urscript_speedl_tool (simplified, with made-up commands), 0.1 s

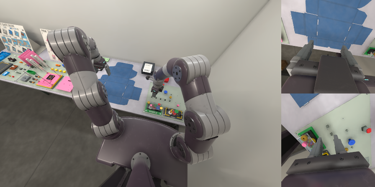R 120 664 377, 1 100 -2, 50 1 86, 38. L -288 541 495, 0 100 0, 97 0 -24, 94. Base. Camera 753, 0 87 50, 100 0 0

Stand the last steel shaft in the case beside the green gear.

right: speedl(in_tool([0.055, 0.005, 0.057, -0.01, 0.01, 0.13]), a=5)
right: rq_move(151)
left: speedl(in_tool([0.000, 0.000, 0.000, 0.00, 0.00, 0.00]), a=5)
left: rq_move(0)
set_base([0.000, 0.000, 0.00])
